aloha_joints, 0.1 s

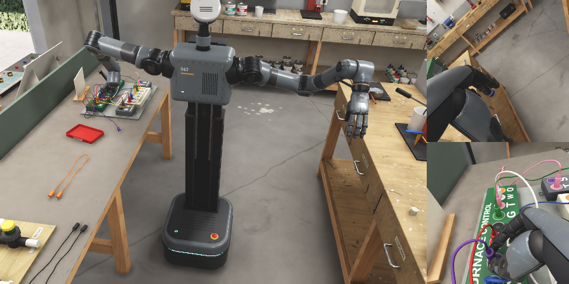R joints -14 106 -122 100 -18 -26 -42, -271 -659 74, -2 -70 -71, -97 20 -17, 1, tips 15 34 123, 24 58 125, 6 45 64, -14 43 57. L joints -30 65 65 106 86 -92 -12, 332 636 358, 0 0 -100, -100 0 0, 96, tips 17 13 122, 29 -106 123, 6 -107 125, -18 -107 121. Torso joints 756. Base. Camera 1568 227 1057, -82 -9 -56, -13 99 5
[-0.525, 1.126, 1.141, 1.855, 1.507, -1.599, -0.217, 1.00, 0.017, 0.013, 0.122, 0.029, -0.106, 0.123, 0.006, -0.107, 0.125, -0.018, -0.107, 0.121, -0.250, 1.841, -2.128, 1.746, -0.316, -0.452, -0.734, 0.01, 0.015, 0.034, 0.123, 0.024, 0.058, 0.125, 0.006, 0.045, 0.064, -0.014, 0.043, 0.057, 0.756, 0.000, 0.000, 0.000]

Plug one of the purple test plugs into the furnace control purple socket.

[-0.525, 1.126, 1.141, 1.856, 1.506, -1.599, -0.216, 1.00, 0.017, 0.013, 0.122, 0.029, -0.106, 0.123, 0.006, -0.107, 0.125, -0.018, -0.107, 0.121, -0.249, 1.841, -2.128, 1.744, -0.316, -0.451, -0.734, 0.00, 0.017, 0.043, 0.121, 0.023, 0.050, 0.122, 0.006, 0.045, 0.064, -0.014, 0.043, 0.057, 0.756, 0.000, 0.000, 0.000]
